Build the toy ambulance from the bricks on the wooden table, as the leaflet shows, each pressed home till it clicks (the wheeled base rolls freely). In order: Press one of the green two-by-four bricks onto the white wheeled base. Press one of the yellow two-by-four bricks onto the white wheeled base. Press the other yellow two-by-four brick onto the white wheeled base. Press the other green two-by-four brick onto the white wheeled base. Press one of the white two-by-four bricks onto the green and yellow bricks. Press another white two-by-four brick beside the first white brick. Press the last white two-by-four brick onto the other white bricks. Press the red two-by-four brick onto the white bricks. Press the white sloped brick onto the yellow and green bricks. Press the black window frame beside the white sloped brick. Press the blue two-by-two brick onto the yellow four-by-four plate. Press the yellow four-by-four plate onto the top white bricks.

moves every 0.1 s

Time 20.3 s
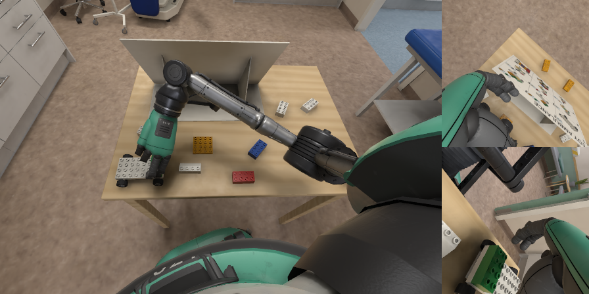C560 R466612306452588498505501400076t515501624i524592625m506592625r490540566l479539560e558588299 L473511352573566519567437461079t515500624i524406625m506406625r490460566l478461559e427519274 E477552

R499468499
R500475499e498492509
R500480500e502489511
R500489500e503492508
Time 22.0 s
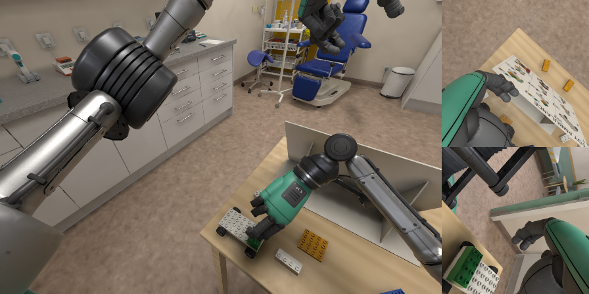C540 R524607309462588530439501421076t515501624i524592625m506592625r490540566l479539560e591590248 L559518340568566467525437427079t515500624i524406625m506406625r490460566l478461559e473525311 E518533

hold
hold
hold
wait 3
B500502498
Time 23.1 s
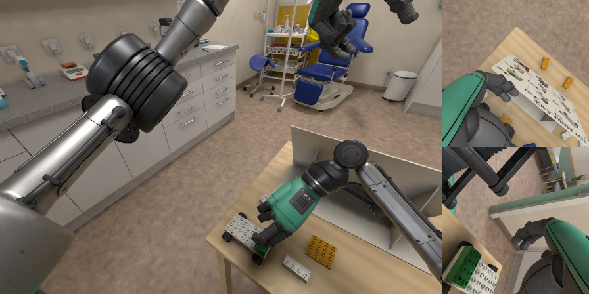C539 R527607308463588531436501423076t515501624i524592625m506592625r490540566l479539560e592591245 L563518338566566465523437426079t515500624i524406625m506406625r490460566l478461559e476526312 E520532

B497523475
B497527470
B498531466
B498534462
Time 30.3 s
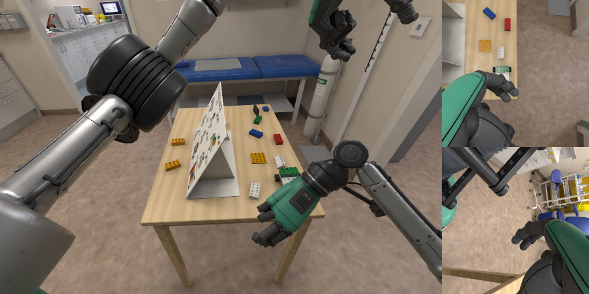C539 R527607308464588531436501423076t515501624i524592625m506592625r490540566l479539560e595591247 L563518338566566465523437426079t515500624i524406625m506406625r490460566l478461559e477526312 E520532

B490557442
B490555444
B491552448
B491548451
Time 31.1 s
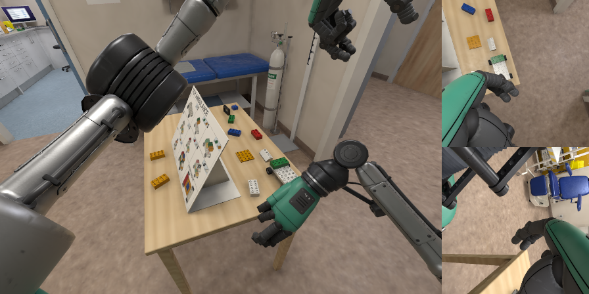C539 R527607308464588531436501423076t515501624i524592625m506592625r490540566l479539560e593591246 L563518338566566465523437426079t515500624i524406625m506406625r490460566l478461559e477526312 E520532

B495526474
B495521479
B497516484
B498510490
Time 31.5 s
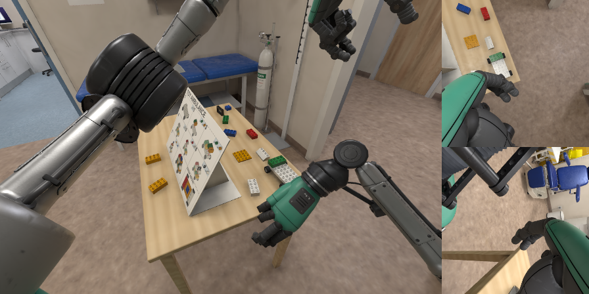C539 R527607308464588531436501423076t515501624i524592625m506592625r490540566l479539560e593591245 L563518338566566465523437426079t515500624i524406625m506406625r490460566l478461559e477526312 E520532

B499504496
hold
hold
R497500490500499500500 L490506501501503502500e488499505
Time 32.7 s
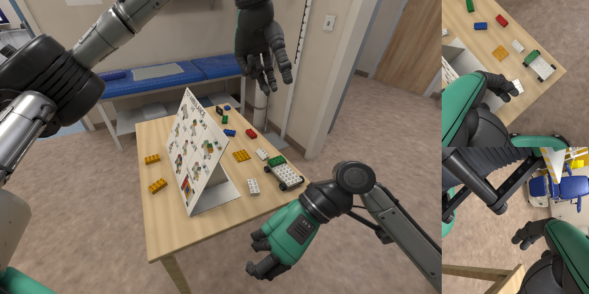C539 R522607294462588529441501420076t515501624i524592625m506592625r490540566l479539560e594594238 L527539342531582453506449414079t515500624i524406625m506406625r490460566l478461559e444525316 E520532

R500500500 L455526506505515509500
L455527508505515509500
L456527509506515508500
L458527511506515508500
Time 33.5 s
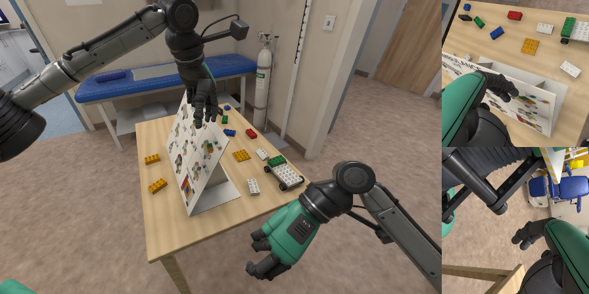C539 R522607294461588529441501419076t515501624i524592625m506592625r490540566l479539560e593594238 L489563353492593465477464410079t515500624i524406625m506406625r490460566l478461559e418535310 E520532

L461530517508515506500e472509484
L461530517508515506500e473512483
L461531517508515506500
L462532517509515505500
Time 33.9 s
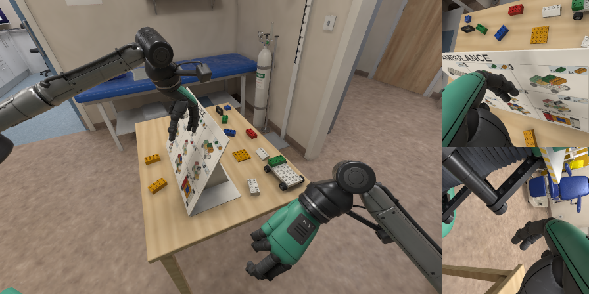C539 R522607294462588529441501419076t515501624i524592625m506592625r490540566l479539560e593594238 L472577361477595480460472413079t515500624i524406625m506406625r490460566l478461559e406540303 E520532

L462531518509515505500
L462532519509514504500
L464532521510514504500
L465532523510515503500
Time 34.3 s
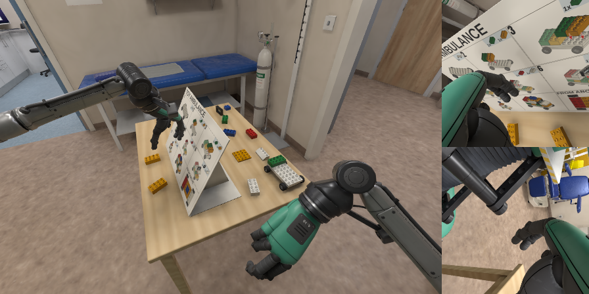C539 R522607294462588529441501419076t515501624i524592625m506592625r490540566l479539560e594594238 L456591370468595499444480420079t515500624i524406625m506406625r490460566l478461559e397543294 E520532

L466533524510515503500
L467534526510514502500
L469534527510514502500
L469533527510515502500
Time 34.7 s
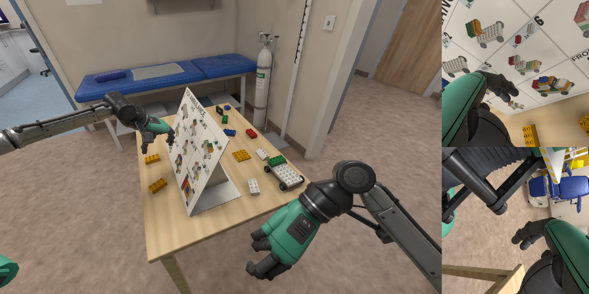C539 R522607294462588529441501419076t515501624i524592625m506592625r490540566l479539560e594594238 L441605382466592519428488432079t515500624i524406625m506406625r490460566l478461559e393546289 E520532

L469534527510515501500
L470533527510514500500
L473532526510514500500
L477529523509512500500
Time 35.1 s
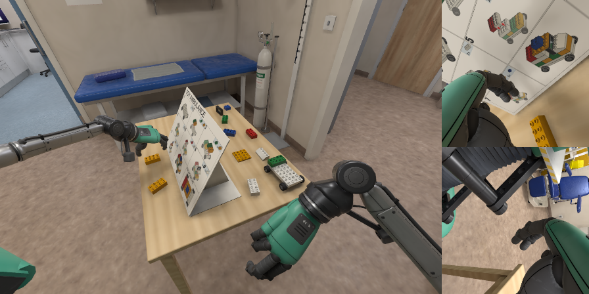C539 R522607294462588529441501419076t515501624i524592625m506592625r490540566l479539560e594594238 L430617392470588536417494445079t515500624i524406625m506406625r490460566l478461559e393549289 E520532

L480526520508510500500
L485521516507509499500
L488518513506507500500e509511507
L492513509503504500500
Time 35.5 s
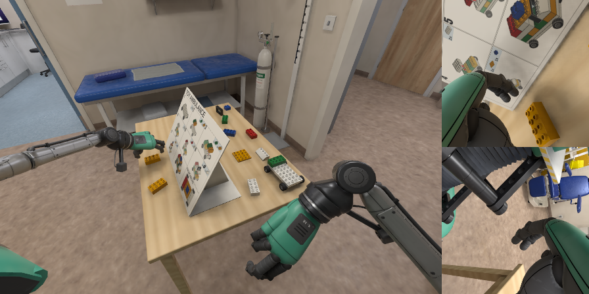C539 R522607294462588529441501419076t515501624i524592625m506592625r490540566l479539560e594594238 L423628401476584549410500456079t515500624i524406625m506406625r490460566l478461559e397555292 E520532

L497508507502502500500
L499505503
hold
hold
L501500499
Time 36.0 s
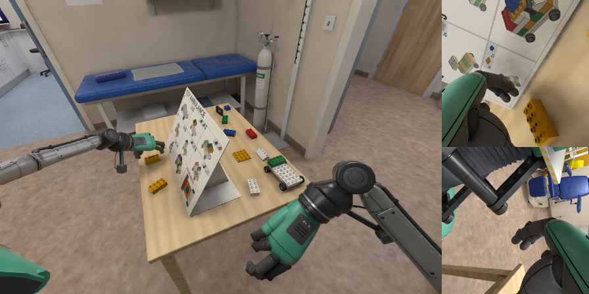C539 R522607294462588529441501419076t515501624i524592625m506592625r490540566l479539560e594594238 L422629402477584550410500457079t515500624i524406625m506406625r490460566l478461559e399557294 E520532

L500501500
L499506502
L498512504499501500500
L498515504
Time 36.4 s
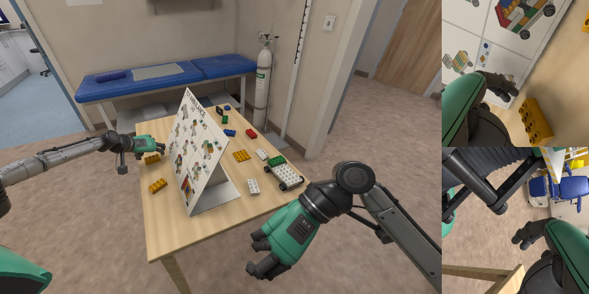C539 R522607294462588529441501419076t515501624i524592625m506592625r490540566l479539560e593594238 L421633403477584549409500458079t515500624i524406625m506406625r490460566l478461559e401559295 E520532

L498515503t500496500i500504500m500503500
L499511501t500494500i500506500m500505500
L500508499t500494500i500506500
L500504499t500494500i500506500m500505500
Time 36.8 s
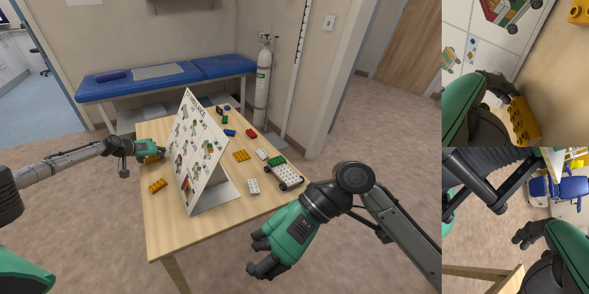C539 R522607294462588529441501419076t515501624i524592625m506592625r490540566l479539560e594594238 L421638403477584549409500458068t515494624i523412625m506411625r490460566l478461559e403562296 E520532

Lt500495500i500506500m501505500
Lt500495500i500506500m501505500
Lt500499500i500501500m500505500
Lm500505500
Lt500495500i500503500m500502499
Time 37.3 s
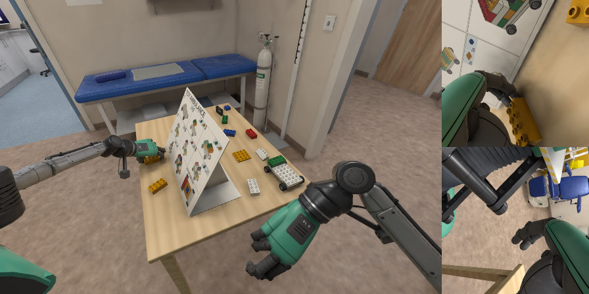C539 R522607294462588529441501419076t515501624i524592625m506592625r490540566l479539560e593594238 L421638403477584549409500458062t515493624i524416625m506417625r490460566l478461559e403563296 E520532

Lt501482499i500508500m500506499r500500498l501500498
Lt501471496i499513499m500511498r500500497
L500499500t502469495i499515499m499513498l501499497
L500497500t502469495i499517498m499515497r500500497
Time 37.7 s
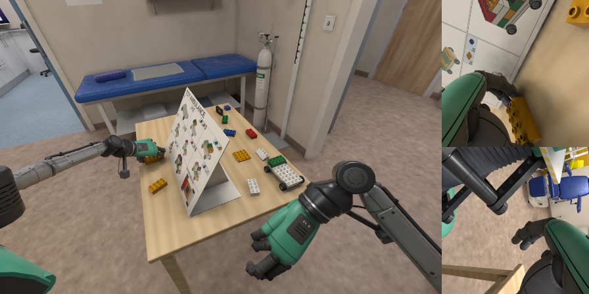C539 R522607294462588529441501419076t515501624i524592625m506592625r490540566l479539560e593594238 L421638403477584549409500458058t515489624i524417625m507416625r490460564l479461557e403563296 E520532

L500493500m499516497r500500497l501500498
L500488500m500515497l500500498
L500483500r500500497l500500498
L500482500
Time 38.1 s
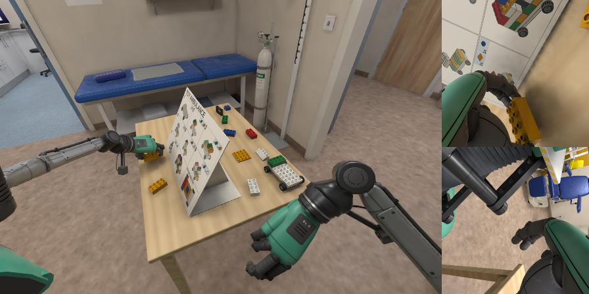C539 R522607294462588529441501419076t515501624i524592625m506592625r490540566l479539560e594594238 L421632403477584549409500458058t515490624i524417625m507417625r490460560l479460554e402560295 E520532

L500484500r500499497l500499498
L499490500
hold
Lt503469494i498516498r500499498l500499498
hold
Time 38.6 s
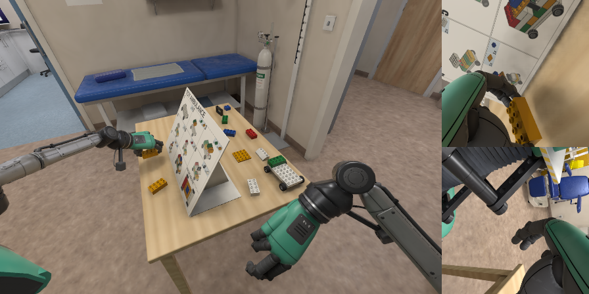C539 R522607294462588529441501419076t515501624i524592625m506592625r490540566l479539560e594594238 L421629404477584549409500458058t515490624i524417625m507417625r490459557l478459552e400558294 E520532

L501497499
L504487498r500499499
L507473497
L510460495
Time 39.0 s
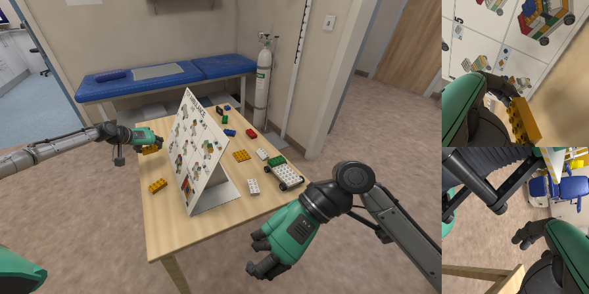C539 R522607294462588529441501419076t515501624i524592625m506592625r490540566l479539560e594594238 L423623403477584549409500458058t515490624i524417625m507417625r490458556l478458551e398555293 E520532

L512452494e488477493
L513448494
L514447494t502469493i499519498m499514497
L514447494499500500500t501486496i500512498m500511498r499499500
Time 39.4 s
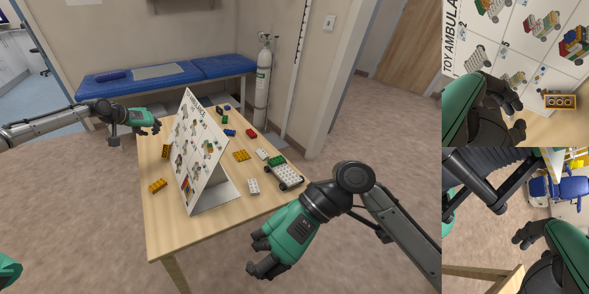C539 R522607294462588529441501419076t515501624i524592625m506592625r490540566l479539560e593594238 L428602400477584549409500458013t517460619i522433623m506432622r490458556l478458551e393547290 E520532

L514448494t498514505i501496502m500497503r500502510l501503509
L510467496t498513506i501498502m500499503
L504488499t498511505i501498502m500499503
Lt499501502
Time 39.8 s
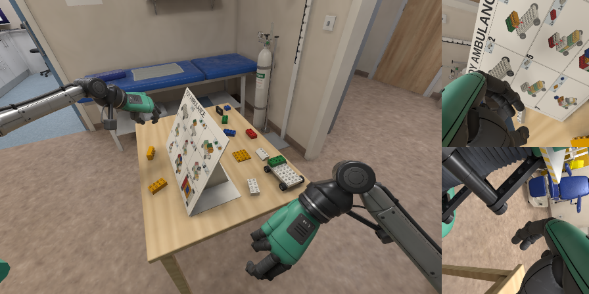C539 R522607294462588529441501419076t515501624i524592625m506592625r490540566l479539560e593594238 L432588399477584549409500458021t515469624i523434625m506433625r490460565l479462559e392544289 E520532

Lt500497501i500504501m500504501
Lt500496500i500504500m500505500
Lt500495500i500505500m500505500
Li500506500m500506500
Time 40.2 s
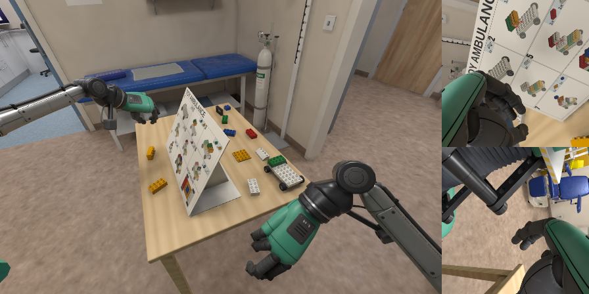C539 R522607294462588529441501419076t515501624i524592625m506592625r490540566l479539560e593594238 L432588399477584549409500458010t515465624i524440625m506440625r490460566l479461560e392544289 E520532

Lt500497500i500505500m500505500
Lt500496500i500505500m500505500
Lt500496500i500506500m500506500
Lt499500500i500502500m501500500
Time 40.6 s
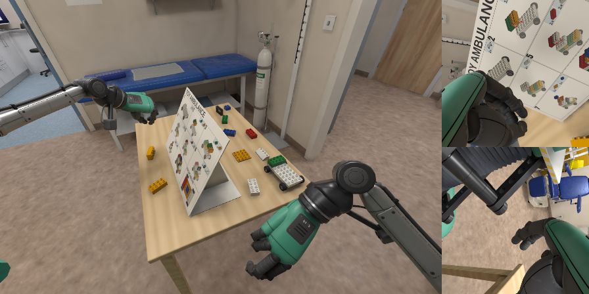C539 R522607294462588529441501419076t515501624i524592625m506592625r490540566l479539560e594594238 L432588399477584549409500458001t515461624i524445626m506445626r490460566l479461560e393544289 E520532

L501505494500498500500t500509500i500492500m500491500
L502515488500496500500t500515500i500486501m500485500
L503525480499493500500t500518500i500485500m500484500
L504533474499491499500t500519500i500484500m500482500
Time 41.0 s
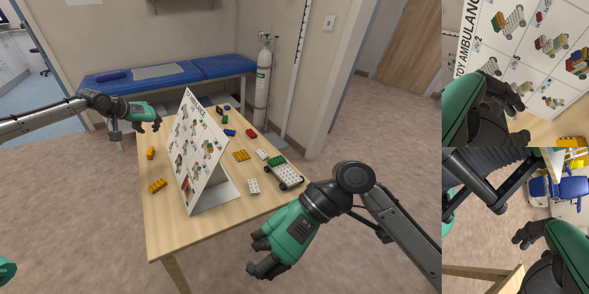C539 R522607294462588529441501419076t515501624i524592625m506592625r490540566l479539560e594594238 L433596393474585546413500451030t515476624i524432626m506430626r490460566l479461560e390544286 E520532

L505537471499490499500t500519500i500482499m500481500
L505540469499489499500t500519500i500478500m500481500
L505539469499489499500t500516500i500482500m500485500
L506538470499489499500t500510500
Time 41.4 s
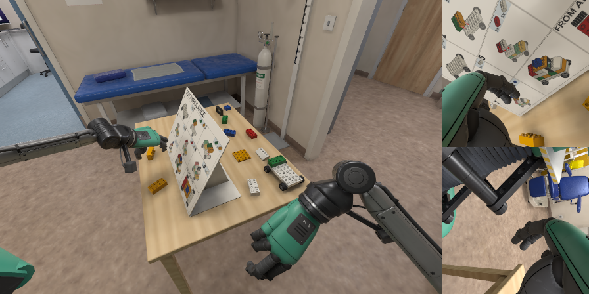C539 R522607294462588529441501419076t515501624i524592625m506592625r490540566l479539560e593594238 L435612380468586541421500439075t515498625i524408626m506408626r490460566l479461560e387544280 E520532

L505535472499490500500
L504531475500491500500
L503526479500492499500
L503521483500494499500
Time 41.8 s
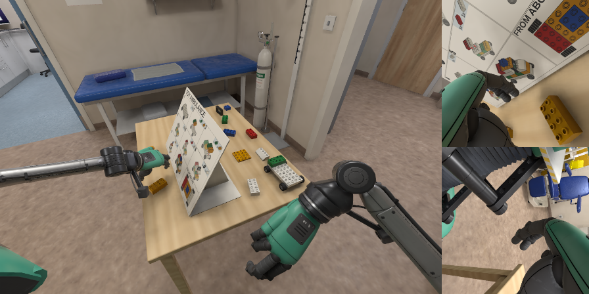C539 R522607294462588529441501419076t515501624i524592625m506592625r490540566l479539560e593594238 L437624370465586537429500430080t515501625i524406626m506406626r490460566l479461560e386545279 E520532

L503515486499496500500
L502511489499498500500
L501506493
hold
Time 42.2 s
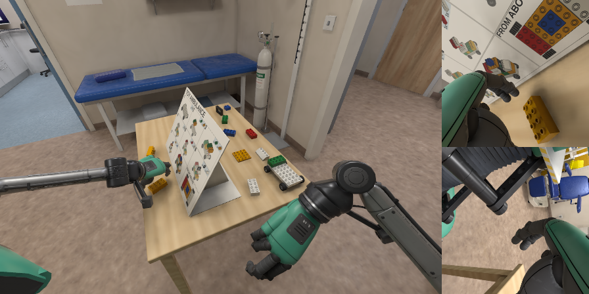C539 R522607294462588529441501419076t515501624i524592625m506592625r490540566l479539560e593594238 L438629365463586535431500427080t515501625i524406626m506406626r490460566l479461560e386546279 E520532

L500500500
hold
hold
L501504501
L501511502
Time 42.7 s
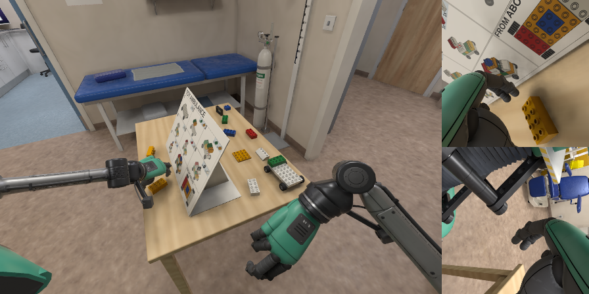C539 R522607294462588529441501419076t515501624i524592625m506592625r490540566l479539560e594594238 L438631366463586535431500427080t515501625i524406626m506406626r490460566l479461560e386547279 E520532

L500515502
L500515501i500498500m500501500
L501512500t500496500i500502500m500505500
L500509500
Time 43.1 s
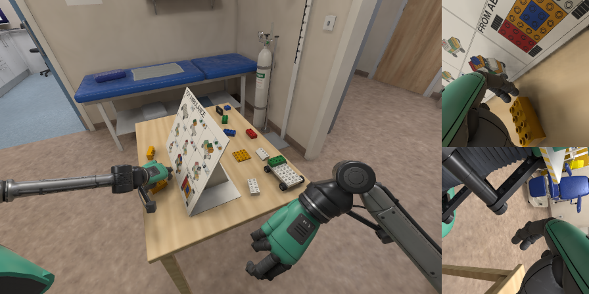C539 R522607294462588529441501419076t515501624i524592625m506592625r490540566l479539560e594594238 L438637366463586534431500427076t515499625i524407626m506409626r490460566l479461560e388549281 E520532

L500506500t500496500m500505500
Lt500496500i500502500m500505500
Lt500496500i500502500m500505500
L499500499500499500500m500505500
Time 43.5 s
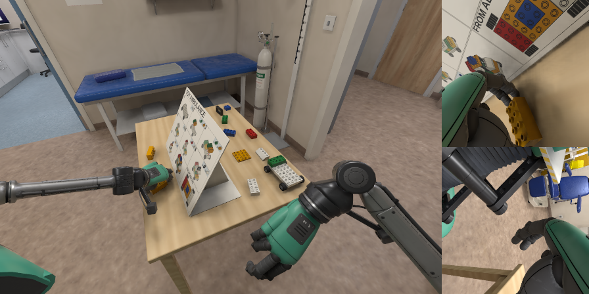C539 R522607294462588529441501419076t515501624i524592625m506592625r490540566l479539560e593594238 L438638366464586534431500427067t515494625i524409626m506415626r490460566l479461560e388550282 E520532

Lt500496500i500503500m500505500
L500499500m500505500
Lt500501500m500501500
Li500503500
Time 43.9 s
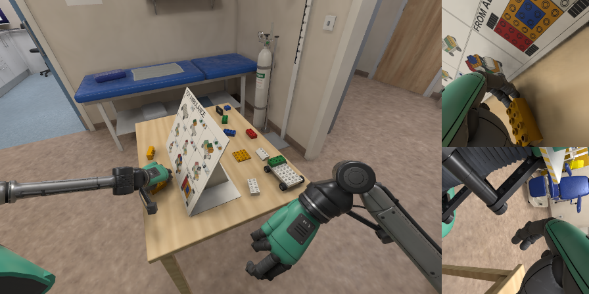C539 R522607294462588529441501419076t515501624i524592625m506592625r490540566l479539560e594594238 L438638366463587534432500427065t515494625i524411626m506417626r490460566l479461560e388550282 E520532

L500500500
L500499500i500503500
Li500503500
hold
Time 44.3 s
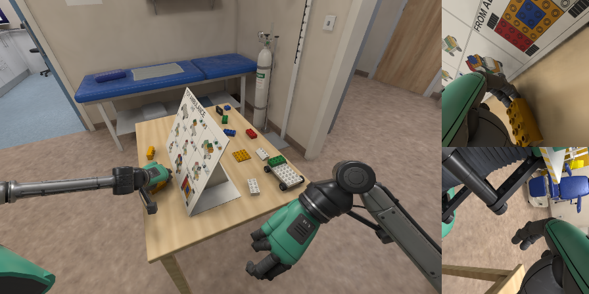C539 R522607294462588529441501419076t515501624i524592625m506592625r490540566l479539560e593594238 L438638366463587534432500427064t515495625i523415626m506417626r490460566l479461560e388550282 E520532

L500499500i500503500
L500497500i500503500
L500494500i500504500
L500489500i500504500
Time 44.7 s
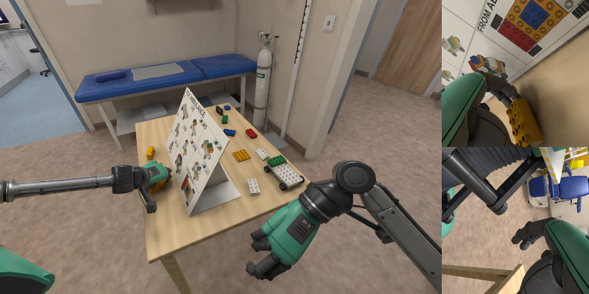C539 R522607294462588529441501419076t515501624i524592625m506592625r490540566l479539560e594594238 L438636366463586534432500427063t515495625i523418626m506417626r490460566l479461560e388550281 E520532

L500485500i500500499
L500482499t500491500i500502499m500505499l500499499
L500482499t501479499i499507499m500510498r500500497l500500498
L501488500t502470496i499514498m500515496l501500497
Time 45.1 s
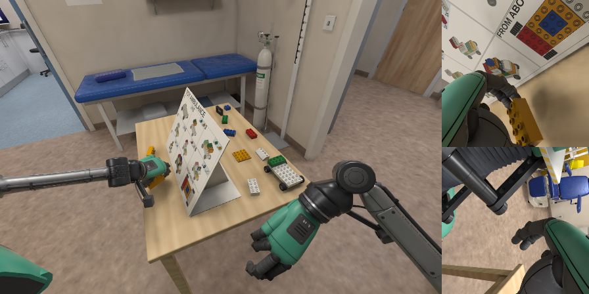C539 R522607294462588529441501419076t515501624i524592625m506592625r490540566l479539560e594594238 L438629366463586534432500427059t515492625i523418625m506419625r490459564l479461559e387547279 E520532

Lr500500497l501500497
L500499500t501470495i499516498m499517496r500500497
Lr500500497l501500497
Lr500500497l500500498
L502491500m500516496r500500497l500500498
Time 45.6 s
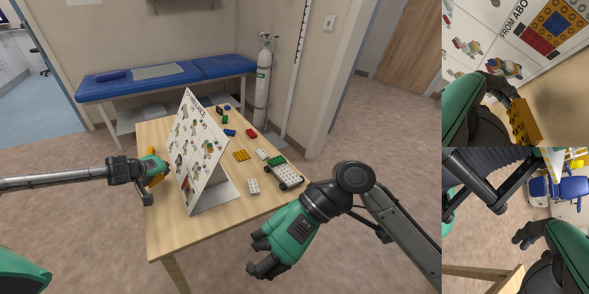C539 R522607294462588529441501419076t515501624i524592625m506592625r490540566l479539560e594594238 L438628366463586534432500427058t515492624i523419625m506420625r490460560l479461555e386546279 E520532

L505479501500501500500l500500498
L509465502500502500500r500499497l500499498
L511456502500503500500
L512450502500503500500
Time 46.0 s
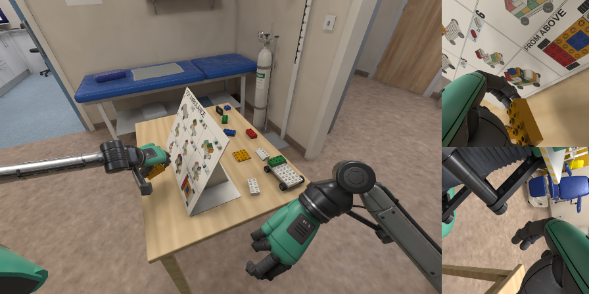C539 R522607294462588529441501419076t515501624i524592625m506592625r490540566l479539560e593594238 L441615367464586535430500429058t515492624i524420625m507420625r491459557l479460552e385543277 E520532

L513448502500504500500r499499499l500499499
L513447502500504500500
L513448502500503500500
L516449503499503500500r500499499l500499499
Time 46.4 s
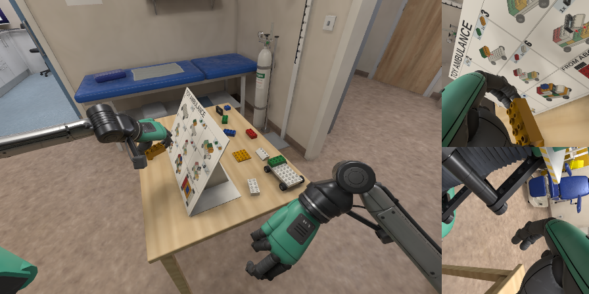C539 R522607294462588529441501419076t515501624i524592625m506592625r490540566l479539560e594594238 L447593368466586537426500432058t515492624i524420625m507420625r490458557l478459552e385541276 E520532

L520450504499504500500
L526454505500504500500
L533460507500503500500e516502528
L541469508500503500500e524501535
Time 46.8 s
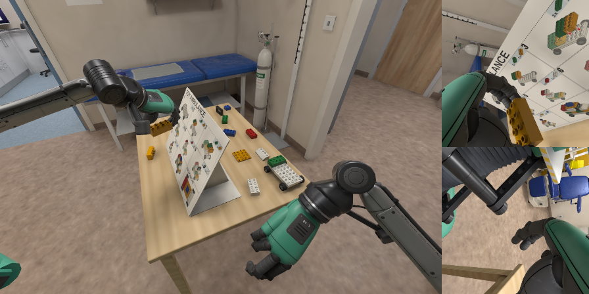C539 R522607294462588529441501419076t515501624i524592625m506592625r490540566l479539560e594594238 L458574370468587538423500436058t515492624i524420625m507420625r490458556l478458551e389541284 E520532

L547476509500504500500e527501536
L551485507500504500500
L553490505501503500500
L553492503501503500500
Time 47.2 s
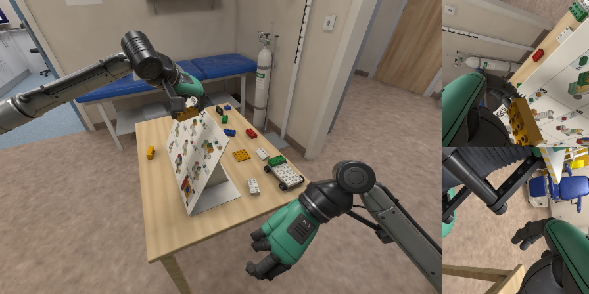C539 R522607294462588529441501419076t515501624i524592625m506592625r490540566l479539560e593594238 L479566373470587540420500440058t515492624i524420625m507420625r490458556l478458551e402542300 E520532

L553494501500504500500
L554496499500504500500
L554499497501504500500e540498522
L553503496501504500500e538498518
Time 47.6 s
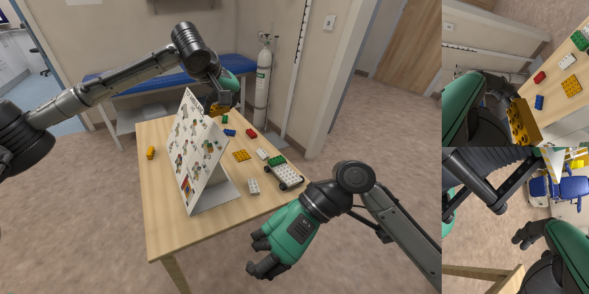C539 R522607294462588529441501419076t515501624i524592625m506592625r490540566l479539560e594594238 L499564373472587541417500444058t515492624i524420625m507420625r490458556l478458551e419543311 E520532

L552507497501504500500
L551514499500504500500
L550520501500504499500
L547525503500503499500
